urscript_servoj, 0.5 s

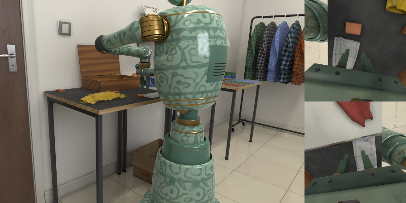R joints 94 52 -111 133 -135 89 147, 337 -201 856, -2 0 -100, -100 -1 2, 36. L joints 86 10 -99 110 106 -100 42, 341 -17 853, -3 0 -100, 100 -1 -3, 36. Torso joints 299. Base. Camera -647 1052 1094, 64 -74 -22, -75 -66 4
servoj([1.6401, 0.9129, -1.9291, 2.3282, -2.3491, 1.5567, 2.5719]) # right
rq_move(172) # right
servoj([1.4936, 0.1766, -1.7352, 1.9181, 1.8540, -1.7478, 0.7354]) # left
rq_move(172) # left
set_torso([0.299])
set_base([0.000, 0.000, 0.0000])

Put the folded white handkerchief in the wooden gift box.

servoj([1.5696, 0.9222, -1.9539, 2.3145, -2.4148, 1.5074, 2.5944]) # right
rq_move(163) # right
servoj([1.4387, 0.1807, -1.7580, 1.8982, 1.7908, -1.7216, 0.7122]) # left
rq_move(163) # left
set_base([0.000, 0.000, 0.0001])
